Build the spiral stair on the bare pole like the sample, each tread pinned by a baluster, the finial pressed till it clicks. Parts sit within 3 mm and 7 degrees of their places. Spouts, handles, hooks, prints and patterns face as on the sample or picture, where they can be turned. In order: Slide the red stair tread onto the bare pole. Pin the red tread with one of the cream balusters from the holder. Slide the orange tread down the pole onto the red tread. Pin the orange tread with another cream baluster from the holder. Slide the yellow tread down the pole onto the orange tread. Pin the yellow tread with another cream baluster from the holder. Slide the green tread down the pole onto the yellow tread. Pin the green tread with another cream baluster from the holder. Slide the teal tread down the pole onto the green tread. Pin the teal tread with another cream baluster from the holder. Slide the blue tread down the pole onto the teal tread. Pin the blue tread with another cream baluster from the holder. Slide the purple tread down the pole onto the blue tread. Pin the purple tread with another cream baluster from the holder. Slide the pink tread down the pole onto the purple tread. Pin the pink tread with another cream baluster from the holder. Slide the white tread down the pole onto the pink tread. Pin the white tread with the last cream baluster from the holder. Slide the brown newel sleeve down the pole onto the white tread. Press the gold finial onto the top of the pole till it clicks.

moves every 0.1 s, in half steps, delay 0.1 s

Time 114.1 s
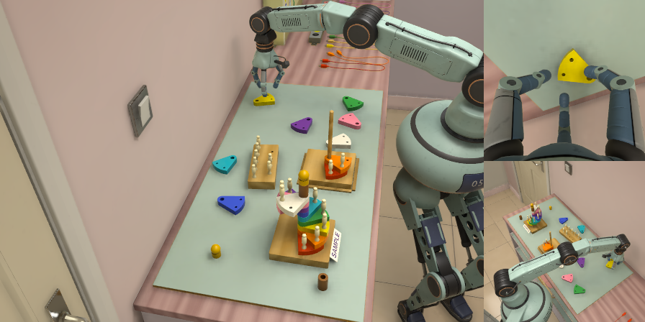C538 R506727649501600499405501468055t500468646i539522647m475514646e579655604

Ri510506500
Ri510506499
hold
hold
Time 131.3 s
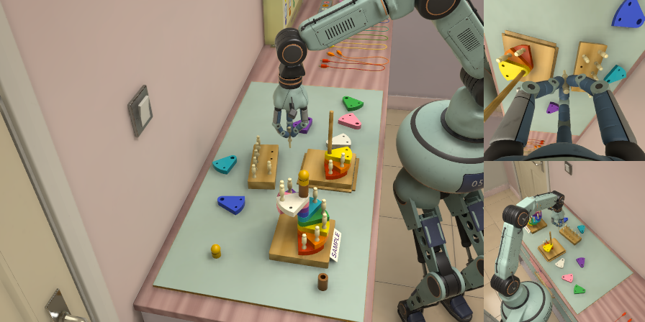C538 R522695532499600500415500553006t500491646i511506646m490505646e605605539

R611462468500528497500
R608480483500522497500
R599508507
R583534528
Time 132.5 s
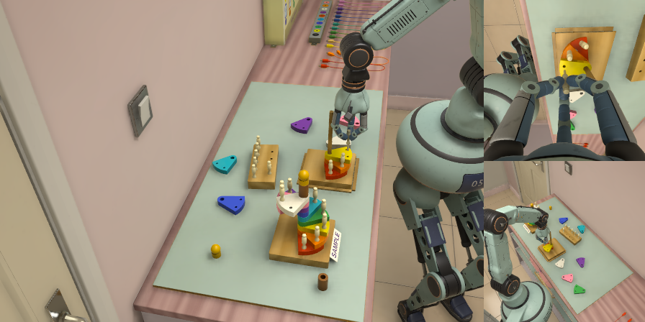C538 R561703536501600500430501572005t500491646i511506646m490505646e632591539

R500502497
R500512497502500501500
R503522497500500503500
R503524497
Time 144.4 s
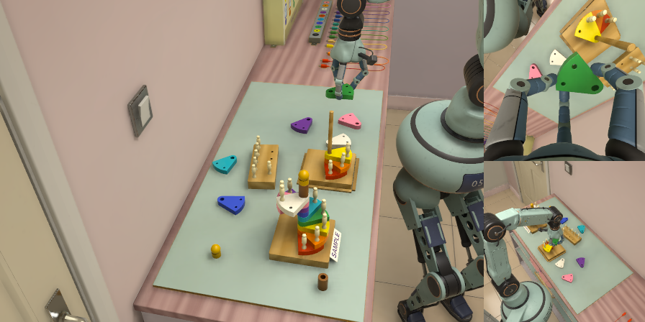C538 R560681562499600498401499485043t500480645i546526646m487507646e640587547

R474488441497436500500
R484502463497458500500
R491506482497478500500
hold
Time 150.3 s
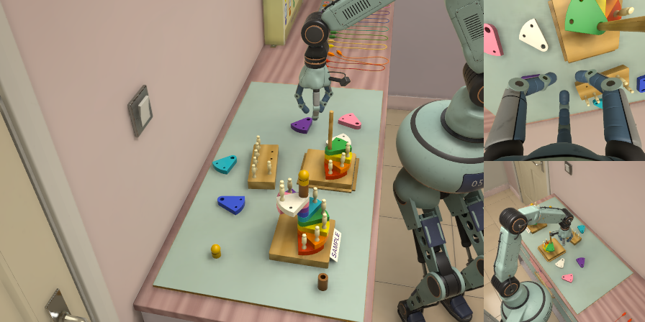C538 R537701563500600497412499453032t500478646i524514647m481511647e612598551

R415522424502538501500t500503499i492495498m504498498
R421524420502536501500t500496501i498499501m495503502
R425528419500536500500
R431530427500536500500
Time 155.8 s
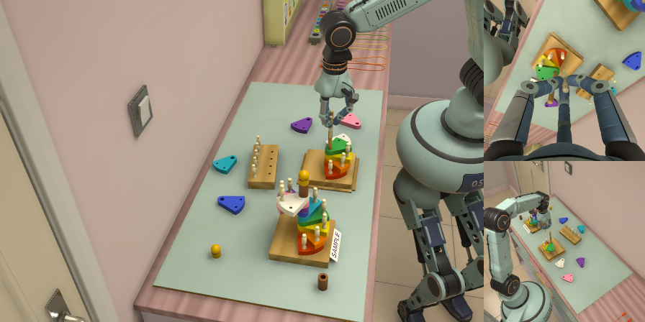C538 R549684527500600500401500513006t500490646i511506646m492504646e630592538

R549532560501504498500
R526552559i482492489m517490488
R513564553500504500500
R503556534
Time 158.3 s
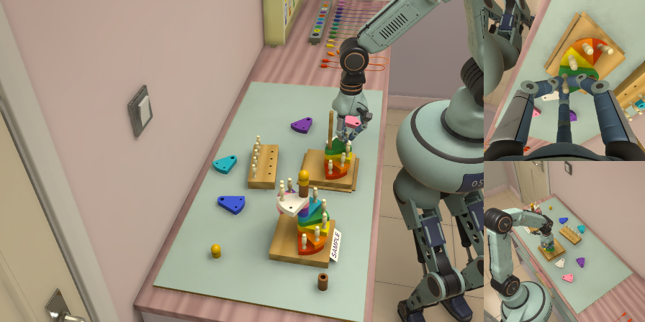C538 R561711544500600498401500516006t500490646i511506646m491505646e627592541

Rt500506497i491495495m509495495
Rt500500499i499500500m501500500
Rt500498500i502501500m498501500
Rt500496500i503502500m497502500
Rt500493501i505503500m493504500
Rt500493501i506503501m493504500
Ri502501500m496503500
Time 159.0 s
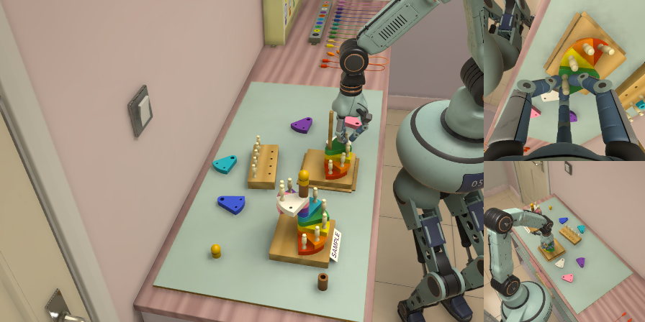C538 R561711544500600498401500516014t500486646i514508646m488507646e627592541

hold
Ri499499500
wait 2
R500484500t500488500i510506500m489506500
R500466500t500486500i512507500m488507500
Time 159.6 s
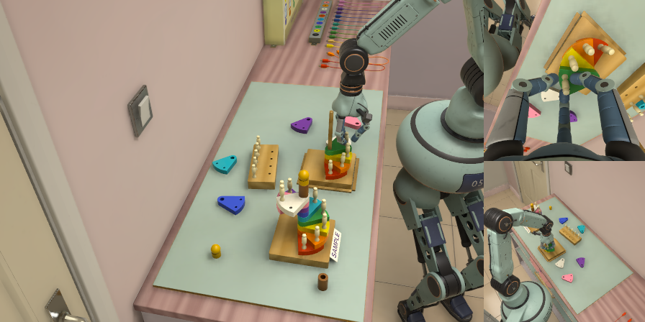C538 R561711544500600498401500516022t500481647i517509646m484509646e627592541

R502444501
R505428504
R508420515
R511422527
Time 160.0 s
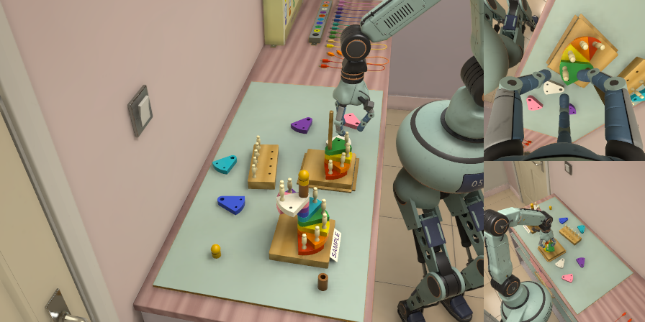C538 R562700545500600498401500516048t500467647i528516646m473516646e634590542

R496440546
R476462560500502500500
R453492560501508498500
R435518553503512500500
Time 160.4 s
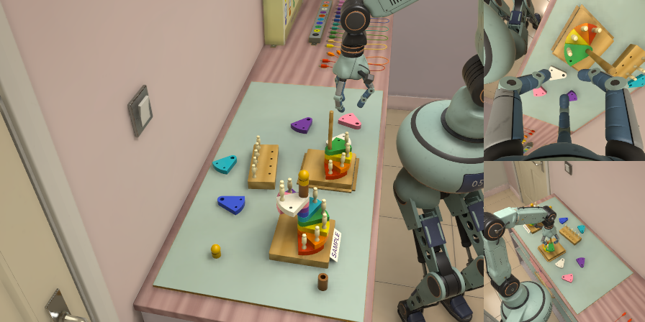C538 R561687554499600497401500517050t500467647i529516646m472516646e639588545

R423548539503516500500
R414570527503518500500
R412582515503516500500
R417586506502514501500
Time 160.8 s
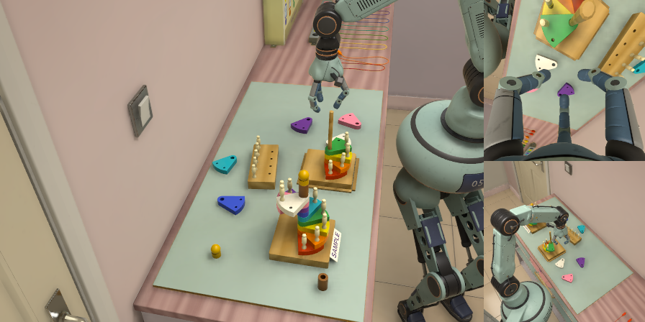C538 R544695563501600499404501528050t500467647i529516646m472516646e620594549

R426582501
R439572498
R454554498
R469536497
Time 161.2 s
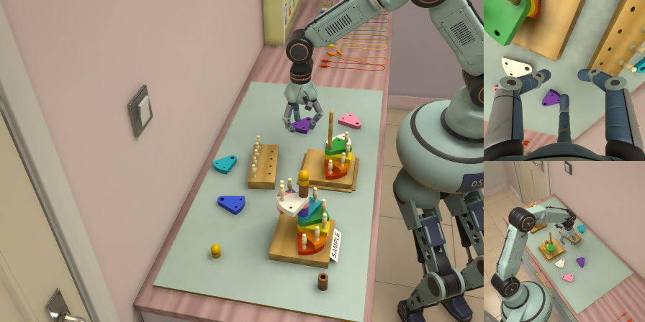C538 R530711564501600499406501534050t500467647i529516646m472516646e601605551

R484518497
hold
hold
hold
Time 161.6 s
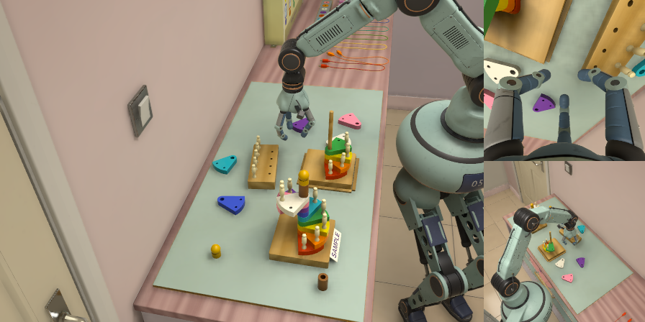C538 R524717563500600499406500534050t500467647i529516646m472516646e596609551

hold
B503498500
B511492500
B522483501
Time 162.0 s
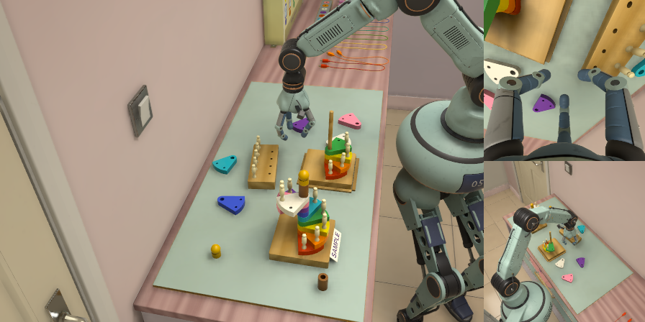C538 R524717563500600499406500534050t500467647i529516646m472516646e596609551

B532476501
B538472502
B538471502
B534474501
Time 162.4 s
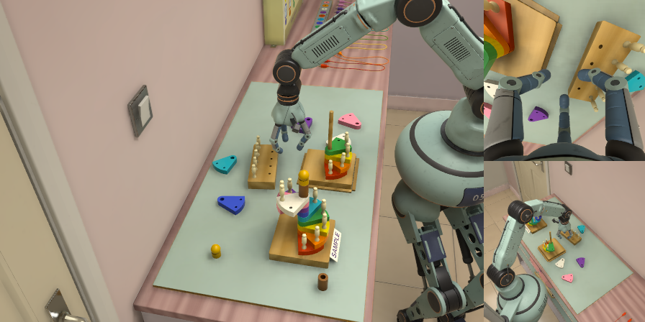C538 R519717545500600499406500533050t500467647i529516646m472516646e592609536

B527479500
B518487501
hold
hold
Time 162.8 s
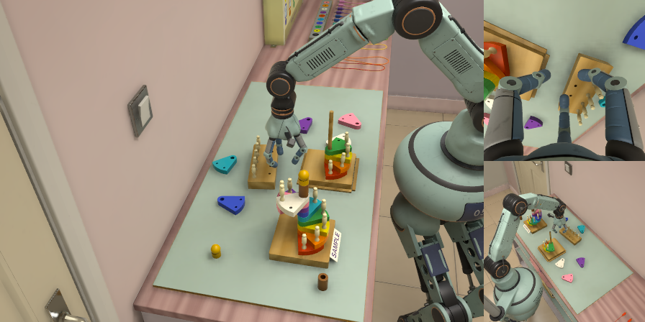C538 R514717531500600500406500533050t500467647i529516646m472516646e587609521

hold
hold
hold
hold
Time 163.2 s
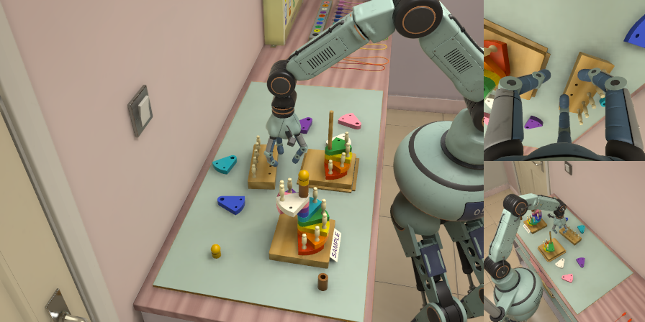C538 R515717532500600499406500533050t500467647i529516646m472516646e587609521

hold
R489488504
R472474508
R449462517
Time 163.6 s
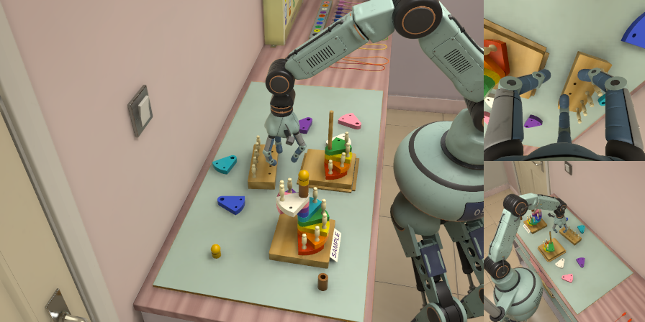C538 R513715533500600499406500533050t500467647i529516646m472516646e587609521

R426456526
R404466534
R393486538
R391520537
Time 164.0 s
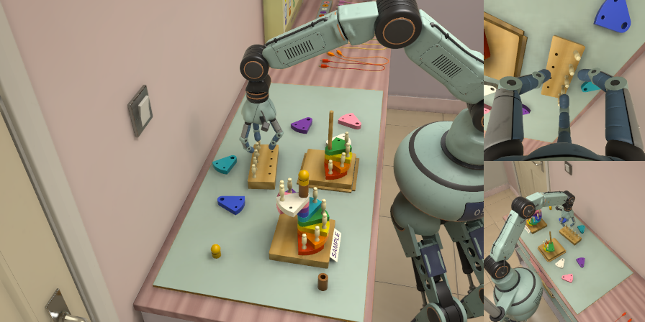C538 R496708538500600499406501533050t500467647i529516646m472516646e579616525

R397550536
R417572530
R438578521
R460564513
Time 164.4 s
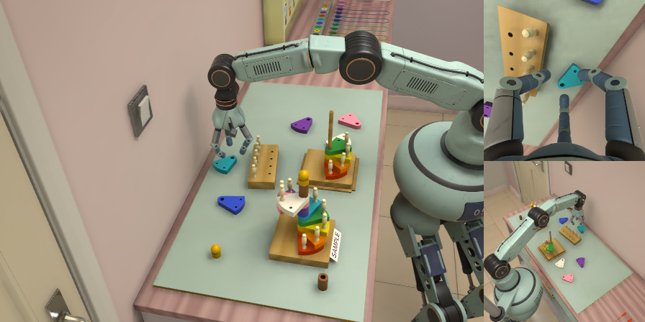C538 R476719545501600499406501533050t500467647i529516646m472516646e562643533

R477544509
R489522504
hold
R498500499
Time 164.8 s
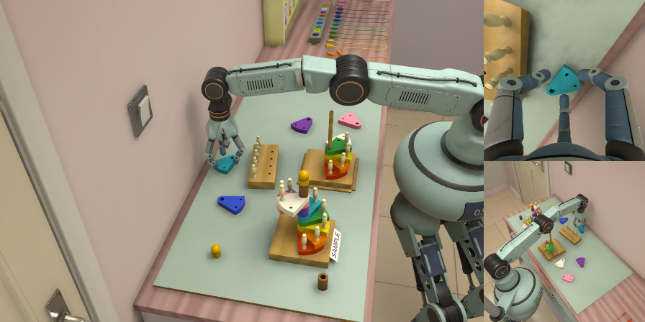C538 R471727547500600499406501533050t500467647i529516646m472516646e557660537

hold
Rt500505500i499500500m493504500
Rm490506502
Rm490506501
Rt500501500m490506501
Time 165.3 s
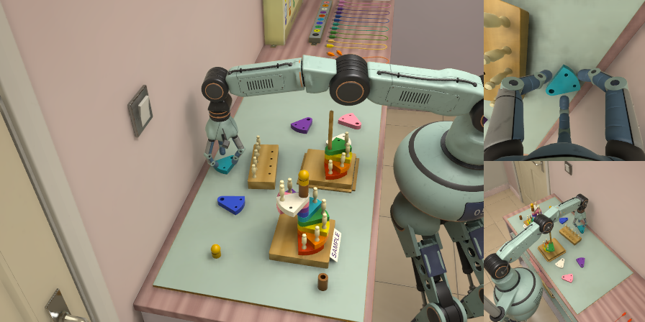C538 R471727547500600499406500533051t500471647i528516646m467519647e557660537

Rm490506500
Rm490506500
Rm490506499
Rm491505499
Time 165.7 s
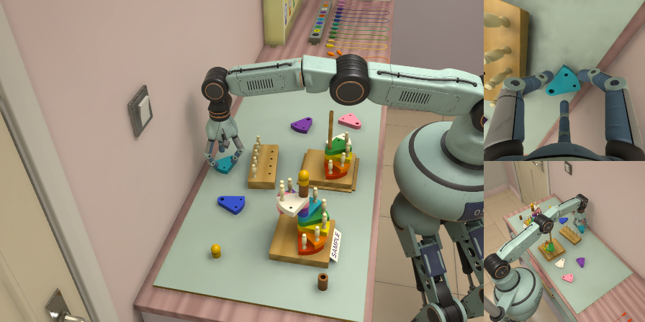C538 R471727547500600499406500533059t500472647i528516646m455526648e557660537

Rm493504499
hold
hold
R499510502
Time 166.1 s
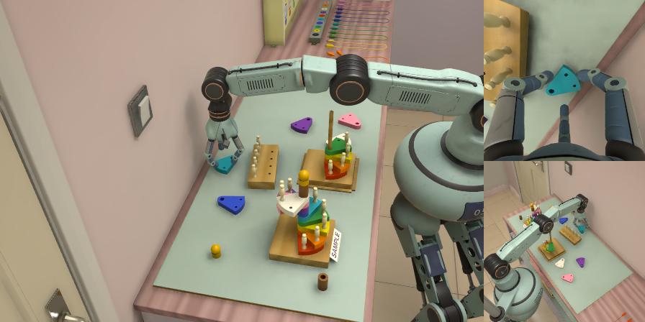C538 R471727547500600499406500533066t500472647i528516646m446531647e557660537

R499520502
R498526499500502500500
R498528499
R500526500
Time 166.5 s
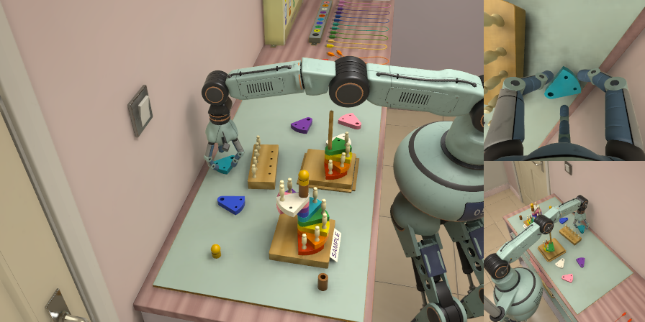C538 R471730547500600499406500534067t500472647i528516646m445532647e557662537

R500520500
R500512500
R499508502
R499504502
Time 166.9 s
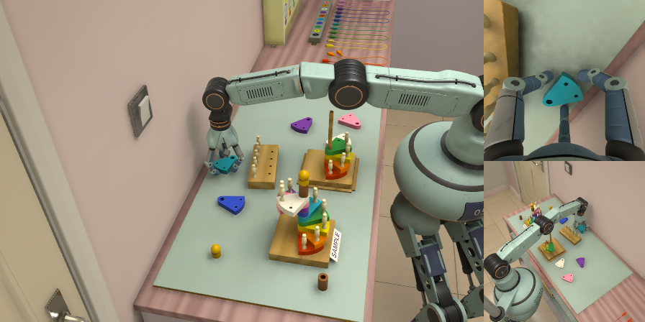C538 R471735546500600499406500534067t500472647i528516646m445532647e556663536

R500502500
hold
hold
Rt500505500i496498500m504498500
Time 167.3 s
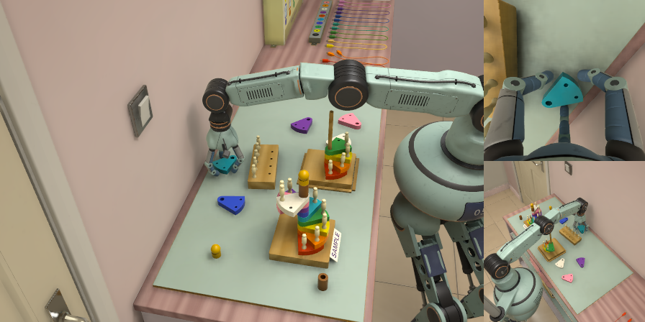C538 R471735547500600499406500534067t500472647i528516646m445532647e556664536

hold
Rt500505500i496498500m504498500
Rt500505500i496498500m504497500
Rt500505500i496498500m504497500
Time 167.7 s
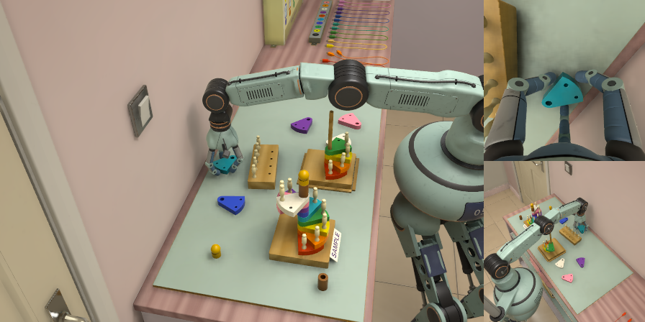C538 R471735547500600499406500534057t500477647i524514646m449530647e556664536

Rt500505500i496498500m504497500
Rt500505500i496497500m504498500
Rt500505500i496497500m504498500
Rt500501500i500499500m501500500
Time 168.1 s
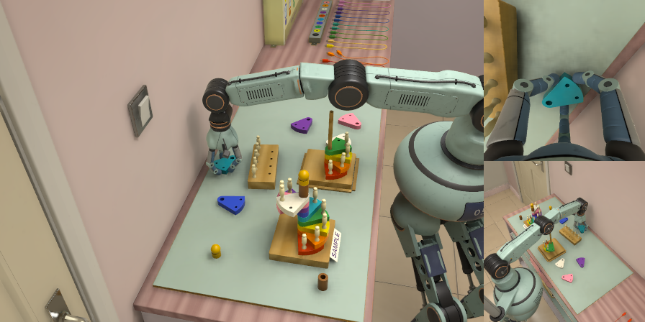C538 R471735547500600499406500534048t500483647i520512647m453527647e556664536

Rt500509495i489493494m514492499
Rt500518489i477487486m527484495
Rt500525485i470483479m537478490
Rt500523486m537478489
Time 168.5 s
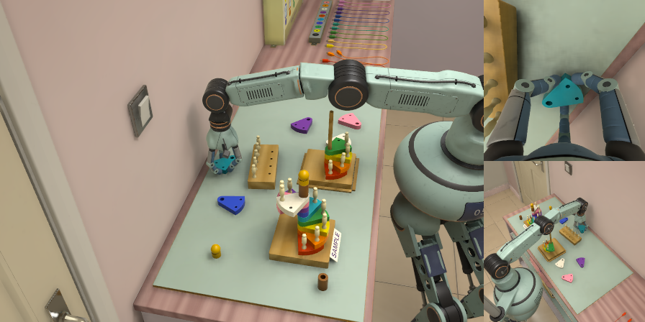C538 R471735547500600499406500534043t500485645i518511645m454527647e556664536

Rt500519489i475485484m534481491
Rt500515492i480489489m527485495
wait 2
R502484501
R506464500500504500500
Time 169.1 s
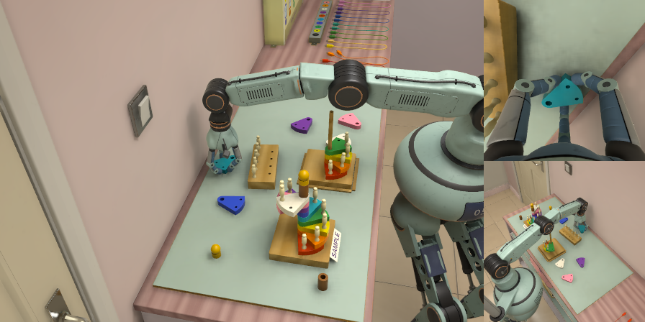C538 R471735547500600499406500534043t500486645i518511645m454527647e556664536

R517440501502516501500
R530422502503534500500
R543408502501556498500t500516492i478489488m529484494
R553402502500576500500t500518490i475487485m532482492
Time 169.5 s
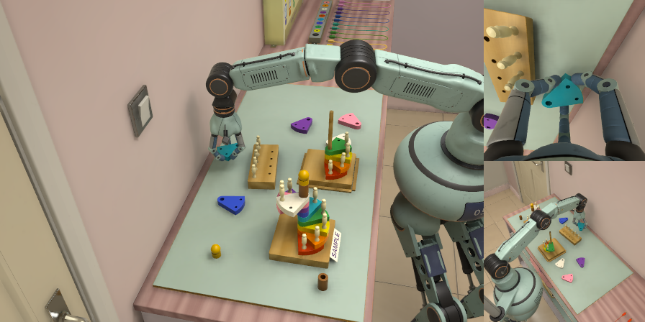C538 R475721547500600500414499551043t500486645i518511645m454527647e560650535

R563402503500586500500t500520488i473485482m535480490
R573406504500590497500t500521487i472485481m537479489
R581412506500596497500t500521488m537480489
R587422505501594498500
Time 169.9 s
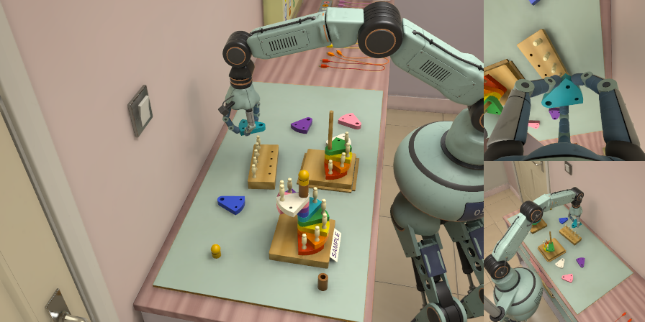C538 R490700548500600501463499593043t500486645i517511645m454526647e572625532

R594426506501596498500
R597434506500594497500
R603444508500594497500
R606452508500594497500
